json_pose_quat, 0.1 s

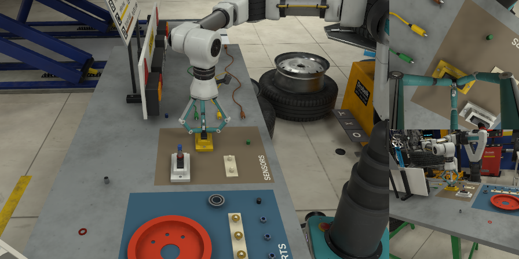R 546 22 20, 0 0 -100, -17 98 0, 12, tips 0 -12 167, 11 6 168, -11 7 168. Base. Camera 454 909 652, 11 -82 -56, -99 -13 -1
{"arm": {"position": [0.546, 0.022, 0.020], "rotation": [0.001, 0.088, -0.996, 0.001], "gripper": 0.012, "thumb": [0.000, -0.012, 0.167], "index": [0.011, 0.006, 0.168], "middle": [-0.011, 0.007, 0.168]}, "base": [0.000, 0.000, 0.000]}

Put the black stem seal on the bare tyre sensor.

{"arm": {"position": [0.547, 0.022, 0.023], "gripper": 0.017, "thumb": [0.000, -0.015, 0.167], "index": [0.014, 0.008, 0.168], "middle": [-0.014, 0.008, 0.168]}}
